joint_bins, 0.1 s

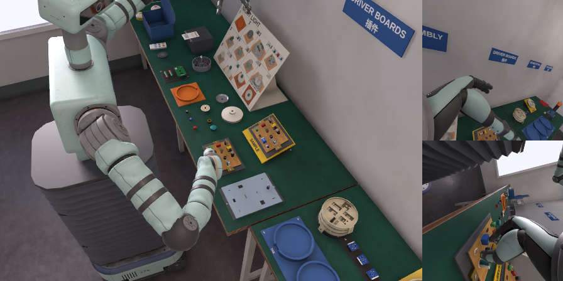R joints 35 67 -63 120 66 -24 -41, 393 -145 36, 52 14 -84, -12 99 10, 13, tips 12 21 105, 12 56 105, 6 37 62. L joints 78 65 -35 104 112 -59 92, 519 79 495, -9 -89 -44, -100 10 1, 81, tips 13 10 103, 18 -89 104, 3 -89 105. Torso joints 254. Base. Camera 143 -865 1056, 19 62 -76, 95 -31 -1

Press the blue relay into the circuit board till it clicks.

129 131 130 133 129 125 132 5 128 132 128 128 125 127 128 128 126 128 129 128 129 128 128 129 255 128 128 128 128 128 128 128 128 128 128 128 128 128
